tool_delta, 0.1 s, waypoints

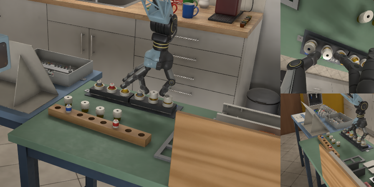R 94 660 1443, -6 100 1, -99 -6 11, 39, tips 0 -33 176, 30 124 157, 0 30 178, -30 125 157. Camera 742, 2 43 90, 100 -5 0

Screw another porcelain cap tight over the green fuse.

R500499504501501474497t500503500i500499500m500497500r500499501
